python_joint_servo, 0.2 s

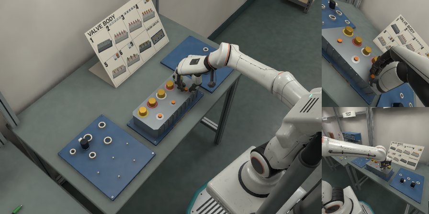R joints 12 -14 126 22 45 -72, 526 -2 95, 6 -4 -100, 90 44 3, 17, tips 21 46 177, 34 84 178, 9 87 178, -14 59 85, -31 57 76. Torso joints 387. Base. Camera -111 679 1224, 45 -38 -81, -64 -77 0
arm.servo_j([0.204, -0.244, 2.195, 0.380, 0.794, -1.253])
arm.gripper.move(0.017)
arm.move_thumb(0.021, 0.046, 0.177)
arm.move_index(0.034, 0.084, 0.178)
arm.move_middle(0.009, 0.087, 0.178)
arm.move_ring(-0.014, 0.059, 0.085)
arm.move_little(-0.031, 0.057, 0.076)
torso.move(0.387)
base.move(0.000, 0.000, 0.000)

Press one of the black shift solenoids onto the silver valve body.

arm.gripper.move(0.040)
arm.move_thumb(0.021, 0.036, 0.177)
arm.move_index(0.034, 0.098, 0.178)
arm.move_middle(0.009, 0.098, 0.178)
arm.move_ring(-0.014, 0.056, 0.089)
arm.move_little(-0.030, 0.056, 0.082)
